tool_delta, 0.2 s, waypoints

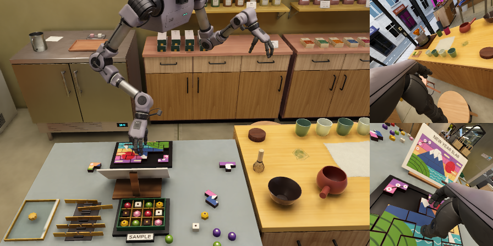R -213 903 1098, 0 100 0, -25 0 -97, 55, tips 15 12 125, 24 82 126, 5 82 126, -11 40 66, -27 38 59. L 422 642 1619, 0 100 0, -82 0 57, 96, tips 15 12 123, 26 -105 124, 5 -106 125, -16 -106 122, -40 -102 103. Base. Camera 953, -1 57 82, 100 1 0

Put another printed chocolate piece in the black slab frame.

R500500500500500500501t500500500i500500500m500500500r500500500l500500499 L500500500 B504496488
